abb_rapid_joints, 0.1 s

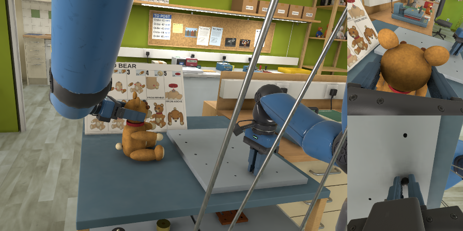R joints 20 -16 114 0 -98 74, 322 -306 34, 0 0 -100, -100 8 0, 15. L joints -4 33 45 74 -83 79, 606 -32 152, -1 -96 -30, -100 1 0, 81. Torso joints 744. Base. Camera -154 304 417, 80 -51 -31, -51 -85 8
T_ROB_R: MoveAbsJ [20.5,-15.5,113.8,0.0,-98.3,73.8], vmax, fine, tool0;
T_ROB_R: g_MoveTo 15.2;
T_ROB_L: MoveAbsJ [-3.8,32.8,44.7,73.8,-83.4,78.9], vmax, fine, tool0;
T_ROB_L: g_MoveTo 81.3;
Set_torso [744.2];
Set_base [0.0,0.0,0.0];

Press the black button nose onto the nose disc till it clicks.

T_ROB_R: MoveAbsJ [21.3,-13.6,115.4,3.5,-102.6,73.0], vmax, fine, tool0;
T_ROB_R: g_MoveTo 0.0;
T_ROB_L: MoveAbsJ [-3.8,32.8,44.6,73.9,-83.4,78.8], vmax, fine, tool0;
T_ROB_L: g_MoveTo 71.5;
Set_base [0.1,0.1,0.0];
